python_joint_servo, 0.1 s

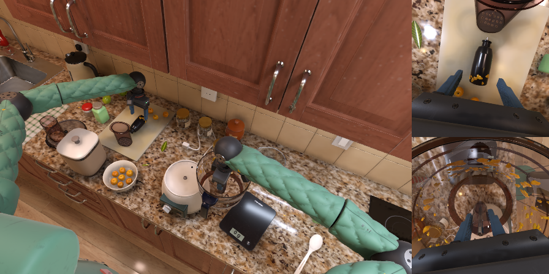R joints 91 50 -93 128 -91 87 -11, 599 -153 243, 0 0 -100, -100 2 0, 34. L joints 80 50 -94 79 90 -86 -153, 854 429 84, -18 0 -98, 3 100 0, 78. Torso joints 834. Camera 150 -266 1092, 57 24 -79, 43 -90 3
right.servo_j([1.591, 0.873, -1.630, 2.235, -1.595, 1.526, -0.194])
right.gripper.move(0.034)
left.servo_j([1.398, 0.879, -1.636, 1.381, 1.578, -1.507, -2.673])
left.gripper.move(0.078)
torso.move(0.834)

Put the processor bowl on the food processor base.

right.servo_j([1.588, 0.745, -1.621, 2.213, -1.589, 1.528, -0.090])
right.gripper.move(0.025)
left.servo_j([1.397, 0.878, -1.641, 1.381, 1.578, -1.502, -2.673])
torso.move(0.837)
